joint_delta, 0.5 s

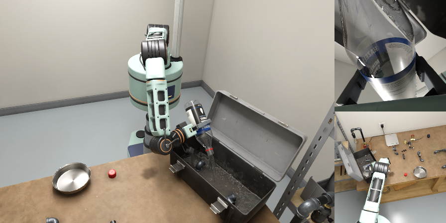R joints 22 76 8 67 -123 -106 -16, 598 24 206, -28 96 2, -61 -16 -78, 69. Torso joints 349. Camera 1287 -446 843, -75 32 -58, 36 93 5

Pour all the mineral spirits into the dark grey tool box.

R497502498493505496526497
